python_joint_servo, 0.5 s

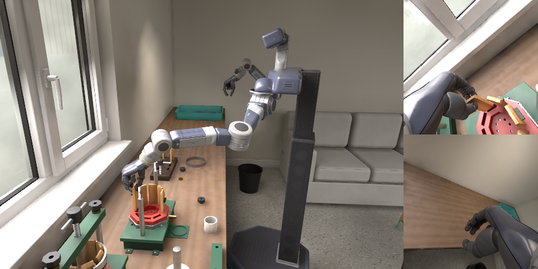R joints 85 82 -49 114 78 -100 30, 397 -376 404, 0 0 -100, 99 -17 0, 16, tips 15 31 124, 23 63 126, 6 62 126, -10 40 66, -22 39 59. L joints 78 77 -74 40 88 -56 -31, 487 689 199, 2 1 -100, -97 -25 -2, 5, tips 15 -37 124, 24 -57 125, 6 -57 125, -10 -43 56, -22 -41 51. Torso joints 613. Base. Camera -85 1499 735, 33 -89 -31, -94 -35 1
right.servo_j([1.482, 1.437, -0.856, 1.990, 1.356, -1.737, 0.520])
right.gripper.move(0.016)
right.move_thumb(0.015, 0.031, 0.124)
right.move_index(0.023, 0.063, 0.126)
right.move_middle(0.006, 0.062, 0.126)
right.move_ring(-0.010, 0.040, 0.066)
right.move_little(-0.022, 0.039, 0.059)
left.servo_j([1.356, 1.340, -1.296, 0.699, 1.540, -0.970, -0.542])
left.gripper.move(0.005)
left.move_thumb(0.015, -0.037, 0.124)
left.move_index(0.024, -0.057, 0.125)
left.move_middle(0.006, -0.057, 0.125)
left.move_ring(-0.010, -0.043, 0.056)
left.move_little(-0.022, -0.041, 0.051)
torso.move(0.613)
base.move(0.000, 0.000, 0.000)

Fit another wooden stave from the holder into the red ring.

right.move_thumb(0.015, 0.032, 0.124)
right.move_index(0.024, 0.062, 0.125)
right.move_little(-0.021, 0.039, 0.060)
left.servo_j([1.368, 1.332, -1.313, 0.742, 1.513, -0.960, -0.505])
left.gripper.move(0.000)
left.move_thumb(0.017, -0.052, 0.119)
left.move_index(0.022, -0.050, 0.122)
left.move_middle(0.006, -0.050, 0.122)
left.move_ring(-0.011, -0.043, 0.056)
left.move_little(-0.021, -0.041, 0.051)
